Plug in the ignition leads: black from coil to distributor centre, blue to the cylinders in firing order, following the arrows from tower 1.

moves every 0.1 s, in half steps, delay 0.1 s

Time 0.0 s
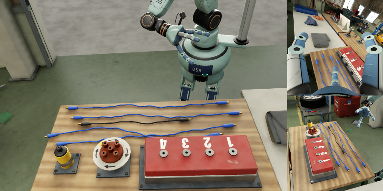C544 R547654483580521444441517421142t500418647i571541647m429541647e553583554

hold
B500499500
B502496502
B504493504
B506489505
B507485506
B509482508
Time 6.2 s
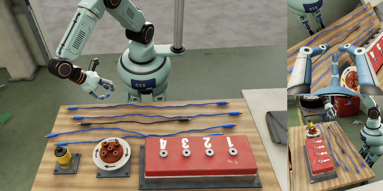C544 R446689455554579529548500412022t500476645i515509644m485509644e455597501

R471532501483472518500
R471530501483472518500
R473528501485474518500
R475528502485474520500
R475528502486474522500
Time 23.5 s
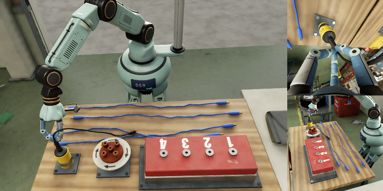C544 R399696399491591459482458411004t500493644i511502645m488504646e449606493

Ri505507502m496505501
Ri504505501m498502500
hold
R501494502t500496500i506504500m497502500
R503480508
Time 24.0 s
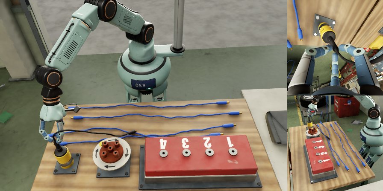C544 R399696399491591459482458411021t500483647i517511647m485509647e449606493

R506466517i505503500
R510454530499500498500
R515460546497502491500i502501500
R524476559495504478500i500499500
R532494565496504468500t500497500i500499500m497501500
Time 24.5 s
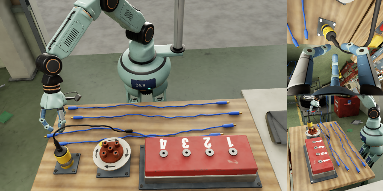C544 R402687408495590457478457412029t500479647i522514647m482511647e452599499

R537500561498504463500i499499500
R542504556503502463500t500497500
R546508550507502464500
R552512548511504465500
R556512542516504467500
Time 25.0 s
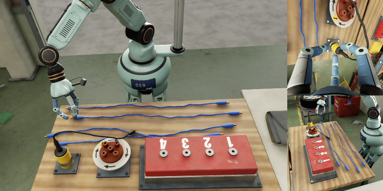C544 R414688423523588458463468413033t500476647i521512647m479512647e452594508

R563514536522504470500
R569518530527504472500
R570522521528504478500
R571524512532504481500
R572528508534504487500
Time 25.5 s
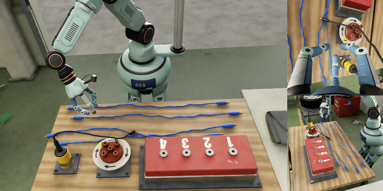C544 R433692432543587476454498411033t500476647i521512647m479512647e454594507

R571530499535504491500
R572532495537506496500
R570536489537506503500
R567540486534504508500
R562544484532504513500
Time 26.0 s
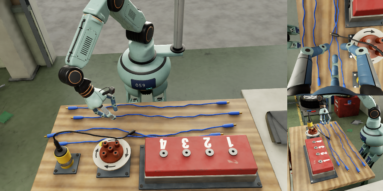C544 R453701432546589503449529419033t500476647i521512647m479512647e458599497

R558548483529506518500
R551552483528508520500
R542556486522506522500
R531558492517504520500
R520554497511504515500
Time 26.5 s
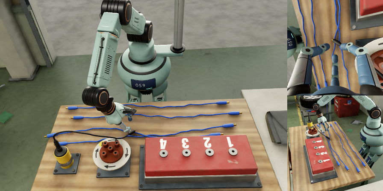C544 R465714429532592523440538430033t500476647i521512647m479512647e466608485

R511542501
R503526501
hold
hold
hold
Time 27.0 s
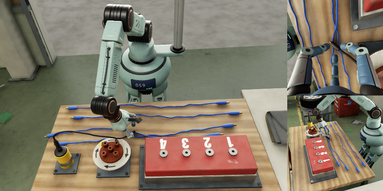C544 R468724429526593527436538433033t500476647i521512647m479512647e468613480

hold
R501502504501488502500
R501506510501478502500
R504506511500474500500
R501506510500474500500
R501506510500474500500
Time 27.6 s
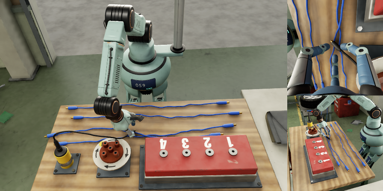C544 R468725430522593531446537425033t500476647i521512647m479512647e469613480

R501508510500476500500
R502516506500484500500
R501526502
R500528500
R500524500t500505500i495497500m505497500
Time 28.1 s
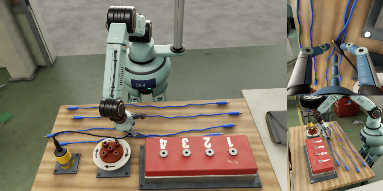C544 R469727432516593534459537417033t500476647i521512647m479512647e471615478

R500520500
R500518500t500505500i495497500m505497500
R500510500t500505500i495497500m505497500
R500504500t500505500i495497500m505497500
Rt500505500i495497500m505497500
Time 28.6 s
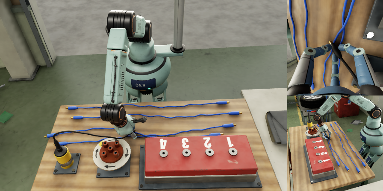C544 R469733432516593534459538417020t500482647i516509647m484509647e470618476

Rt500505500i499499499m501500499
Rt500503498i494496496m506497496
Rt500508495i486492492m514493492
Rt500513492i480489488m520489488
Rt500514493i480489488
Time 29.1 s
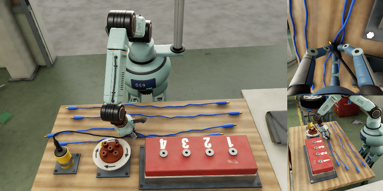C544 R469734432516593534459537417015t500485647i514508647m487508647e470618476

hold
hold
R500492500i480490488
R500480500498500501500
R500468500
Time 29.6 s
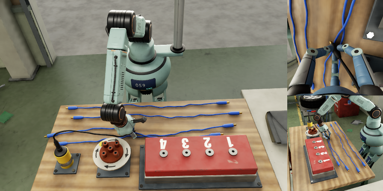C544 R469733432516593534459538417012t500487646i513507646m488506646e470617476

R500458500495500497500
R497456499487496492500
R496458499477494489500
R496460499472494484500
R495460497471492482500
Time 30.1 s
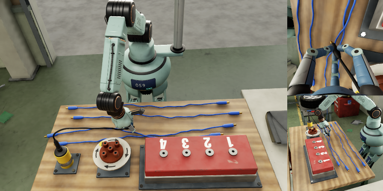C544 R468723432520595524463530412012t500487646i513507646m488506646e470608484

R494462494470490480500
R492460490470490480500
R492458488470490480500
R489454485470488480500
R485452482472484480500
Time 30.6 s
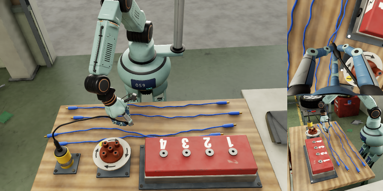C544 R467711429536593500474510404012t500487646i513507646m488506646e467599495

R483448474473482482500
R478444465473480488500
R475442458473480494500
R472446453474480504500
R471456451473480515500i479491488m519492489
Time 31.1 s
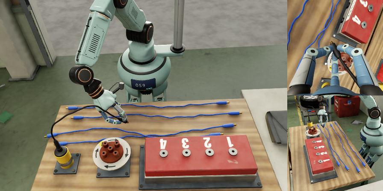C544 R462696420549586484492486401012t500487646i513507646m488506646e462597498

R473468452475484521500
R477478455477488525500
R479488456475490527500
R480496460475492527500
R482506466475494525500
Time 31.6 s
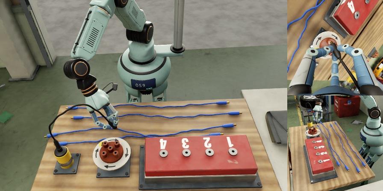C544 R454688407535589470511464407011t500487645i513507646m488506646e464596499

R485514469475496525500
R490520476476496523500
R492524484480498517500
R493528492487500511500
R497528497494500506500
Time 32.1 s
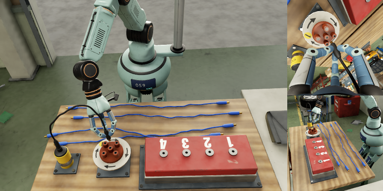C544 R450692399518586452524449418011t500487645i513507646m488506646e466595500

R500518500
hold
hold
hold
R505512503508500506500
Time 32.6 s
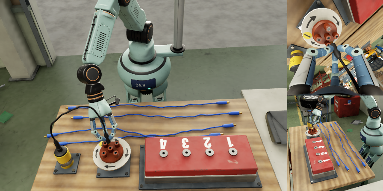C544 R450696399516585450526447419011t500487645i513507646m488506646e466595499

R510522505516500511500
R508522499513500508500m519493489
R500516494
R494516489
R494516487
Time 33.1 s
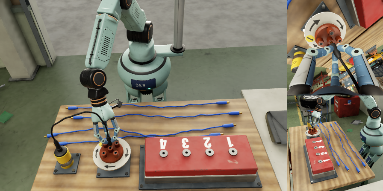C544 R451701398511590457529456415011t500487645i513507646m488507646e467597496

R497510492
R499506498
R500508500
R501510502
R501510504
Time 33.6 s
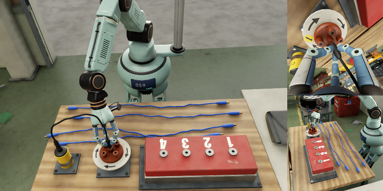C544 R450703397511589457528455415011t500488645i513508646m488507646e466599494

R503508503
R503510501
R499510498
R499510498
hold
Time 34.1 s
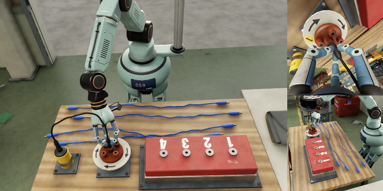C544 R450703398511589456528455415011t500488645i513508646m488508646e467599494

hold
hold
Rt500508496i484492491m515494493
Rt500503499i494497498m505498498
Rt500499500i501500500m499500500
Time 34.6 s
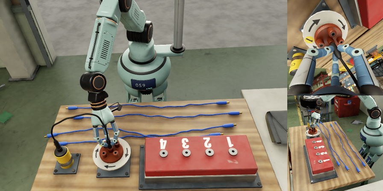C544 R450704398511589457528455415012t500488645i513509647m488508646e466599494

Rt500497500i502501500m497501500
Rt500495500i504502500m496502500
Rt500491501i506503499m494503500
Rt500492501i505502499
Ri503501500
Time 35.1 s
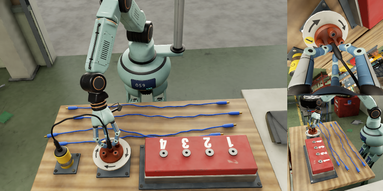C544 R450704398511590457529455415025t500481646i518511647m483511646e466599494

hold
R503492501
R504484501502500499500
R504476499504500499500
R503474497504500499500
